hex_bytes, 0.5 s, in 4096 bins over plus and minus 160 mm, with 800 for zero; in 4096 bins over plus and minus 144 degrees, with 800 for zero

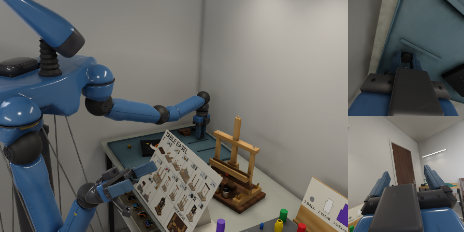R -69 511 792, 70 -59 -41, -51 0 -86, 94. L 181 916 1865, 0 100 1, -72 0 -69, 28. Base. Camera 943, 1 40 92, 100 -3 0

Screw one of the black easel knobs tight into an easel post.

8008008008008008000008007FE6B7800800800FFE800800800
